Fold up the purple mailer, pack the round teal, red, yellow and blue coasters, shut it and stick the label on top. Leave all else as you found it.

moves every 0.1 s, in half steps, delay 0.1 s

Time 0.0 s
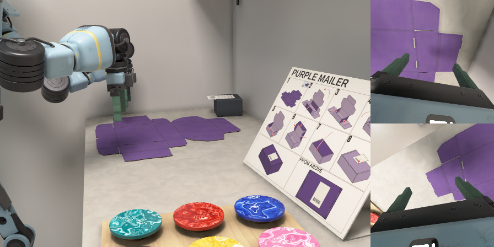C515 R450567519501600501495499600110e411521453 L439580625501600500495500600110e385552576

hold
B500499501
B501495504
B503490508
B505484511
B507480515
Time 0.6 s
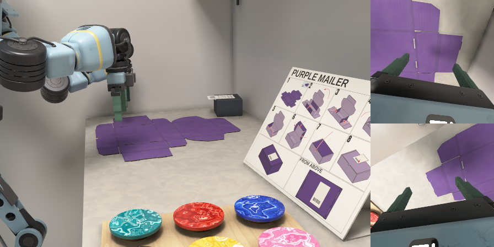C515 R451567519501600501493500600110e414521451 L438580624501600500494500600110e385552573

B508476518
B508472521
B509469523
B510467525
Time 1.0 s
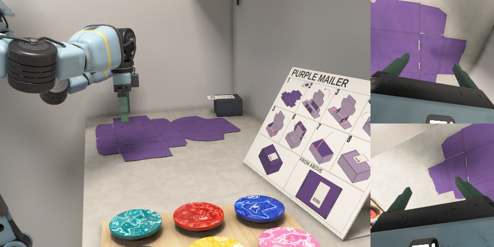C515 R456567515501600501488500599110e423521445 L437581619501600500488500599110e387552565

B511465526
B512464527
B512464528
B511465527
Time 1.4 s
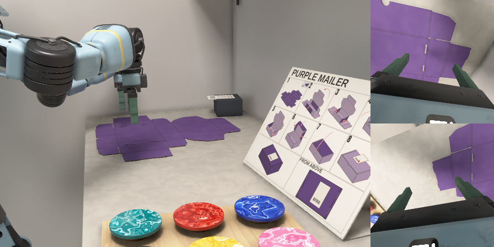C515 R463567510501600501480499598110e436521437 L435580613501600500480500598110e390552554

B511466526
B511467525
B510470523
B508473520
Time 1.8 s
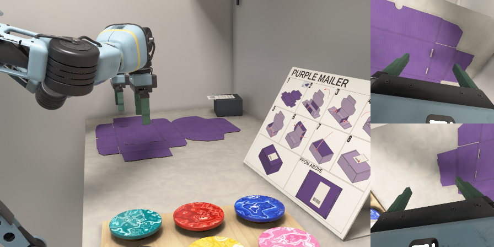C515 R470567507501600501472499596110e448521432 L434580606501600500472500596110e393552545

B507477517
B506481515
B504485511
B502490507
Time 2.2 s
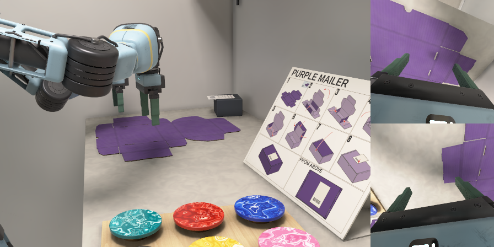C515 R474567505501600501467499595110e454521430 L434580602501600501468500595110e395552541

B501496503
hold
hold
hold
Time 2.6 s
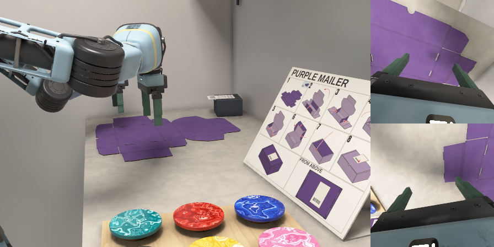C515 R475567504501600501466499594110e456521429 L433580601501600501467500594110e396552539

hold
hold
L501498502
L507494508503500497500
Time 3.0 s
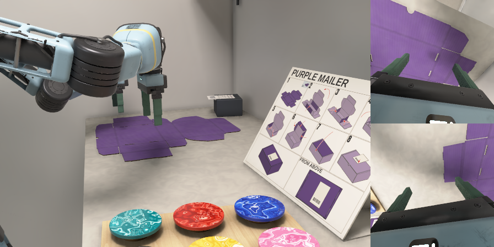C515 R475567504501600501466499594110e456521429 L434580601501600500467500594110e396552539

L517484515506502493500e500500515
L529472523509504490500e498500527
L536462531510504487500e499498535
L545454536512504482500e498498544
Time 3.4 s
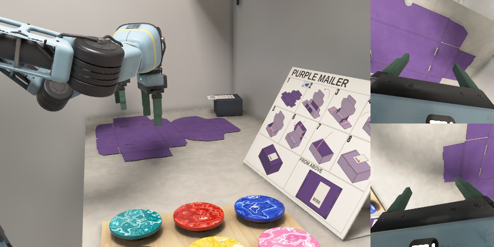C515 R475567504501600501466499594110e456521429 L438576605506600505468497595110e396552544

L552446537514506481500e497498551
L555438536516510481500e495494558
L556432533515512479500e491490564
L557430529515514479500e489488569
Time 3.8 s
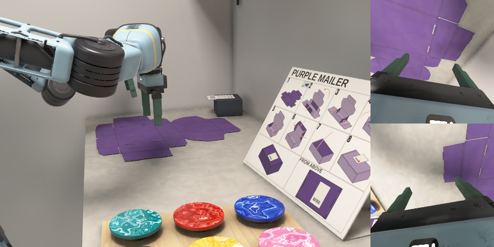C515 R475567504501600501466499594110e456521429 L450563613520597515473490596110e395551557

L555434523514516481500e485484575
L548442517511516485500e482482578
L541448511508516488500e478478580
L530464505506516493500e472474580
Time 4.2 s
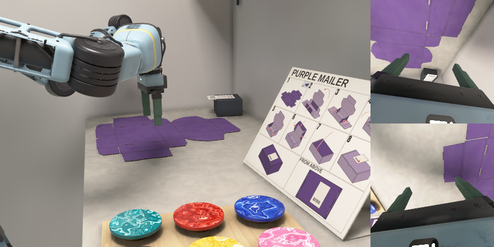C515 R475567504501600501466499594110e456521429 L461549617534592521483484597110e391546574

L520478503504516499500e467472580
L508490503499512503500e464468577
L493508505495510509500e461468574
L481514507491506510500e457464569
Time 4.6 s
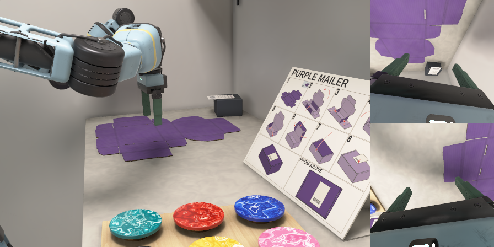C515 R475568504500600501466499594110e456521429 L464546618535591520492482598110e386541586

L468526511489502515500e453464564
L457532517488498518500e453462560
L450538520486494519500e452464554
L444536520484490519500e452466547
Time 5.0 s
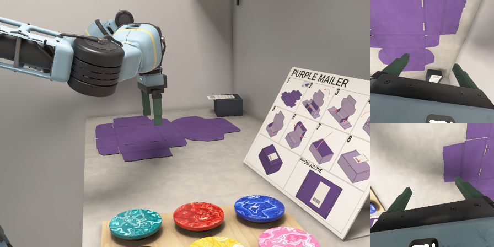C515 R475568504500600501466499594110e456521429 L456552621523596512495489599110e374531603

L440532522485488517500e454468540
L440530522485486517500e458470534
L444526520487486516500e464472528
L449524518489486515500e468478523
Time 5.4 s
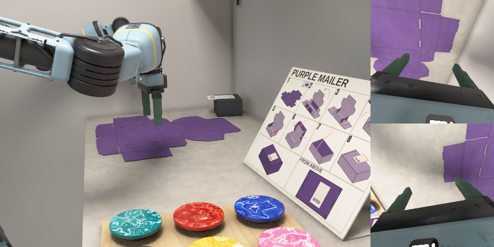C515 R475567504501600501466499594110e456521429 L445558625511599504487497599110e367526610

L459516516491488510500e473482517
L468512511492490507500e479486513
L477506507496494506500e486490508
L488506503497498503500e494496502
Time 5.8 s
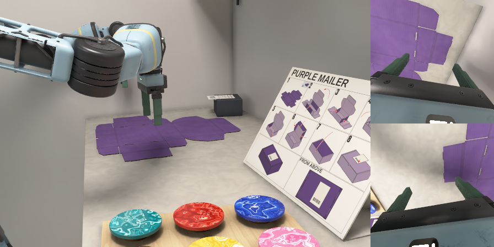C515 R475567504501600501466499594110e456521429 L436562629502600498478503597110e361522614

L496502501
hold
hold
hold
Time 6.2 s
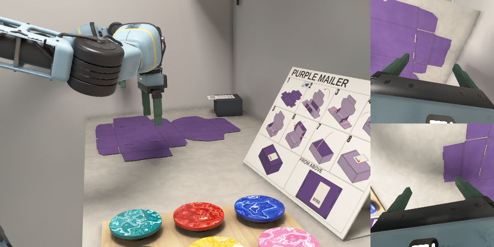C515 R475568504500600501466499594110e456521429 L434563629501600496477504597110e360522614

hold
R501500502
R501502508503496497500
R503504514504494494500
R503506518505492491500
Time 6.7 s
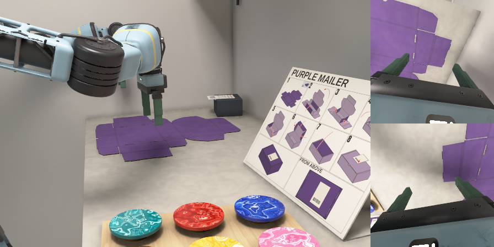C515 R475568506503600503464499593110e456521429 L434563629501600496477504597110e360522614

R503508525506488489500
R504508533507486486500
R505508539510484483500e494516513
R503506546512480480500e493520514
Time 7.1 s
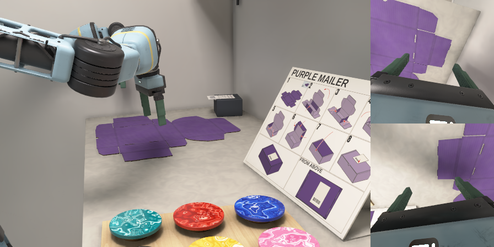C515 R476569513513599509454498589110e455523432 L434563629501600496477504597110e360522614

R501506551513476478500e491516514
R502500558516472474500e491512516
R498498565517470472500e490516517
R494496571518468469500e488518520
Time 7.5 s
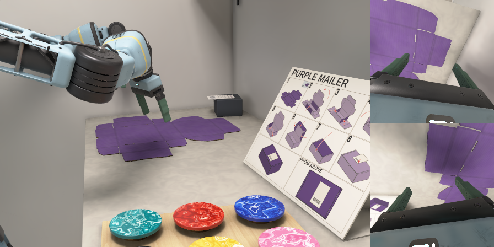C515 R476570525527593523437499577110e453526435 L434563629501600496477504597110e360522614

R490484577518464465500e488516520
R487476581519460462500e487518520
R482472585522456457500e486520519
R481458587523452450500e488516513
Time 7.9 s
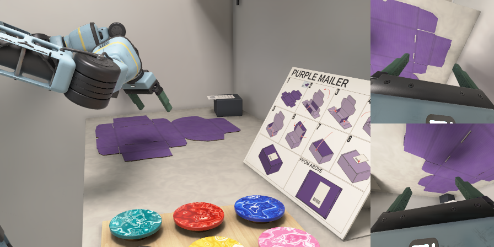C515 R474565543542578547418511556110e451530440 L434563629501600496477504597110e360522614

R481448583522448446500e491514510
R482442574520446442500e494510502
R484438562518448437500e497506497
R482436552516448433500e499504492
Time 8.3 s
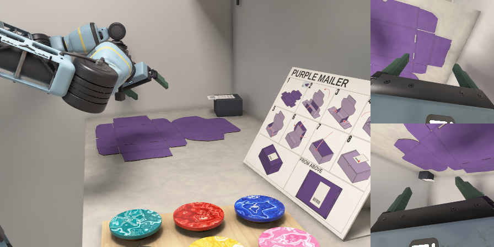C515 R470555558546553571412538529110e449532442 L434563629501600496477504597110e360522614

R478438543516450431500e501504487
R470442533515450429500e503504486
R463448526512452428500e504502483
R455456518510452429500e503502486
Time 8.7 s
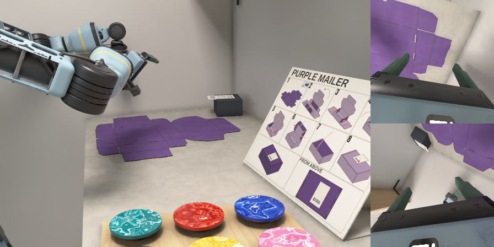C515 R464541567535522591438578505110e449532440 L434563629501600496477504597110e360522614

R451464511510454429500
R448472504511454426500
R444474499512454422500
R438472497514456417500
